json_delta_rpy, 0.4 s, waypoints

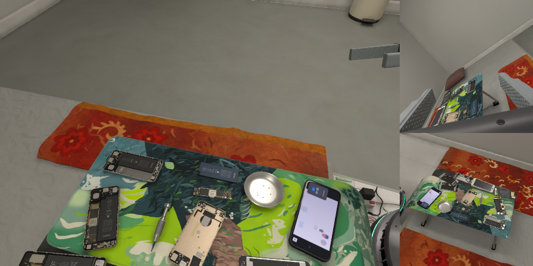R 440 122 668, 51 85 -11, 75 -50 -44, 110. Camera 232 648 941, 57 -34 -75, -51 -86 0

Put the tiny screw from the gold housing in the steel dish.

{"arm": {"position": {"x": -16.8, "y": 140.0, "z": -60.9}, "rotation": {"roll": -21.4, "pitch": 5.5, "yaw": 5.2}}}
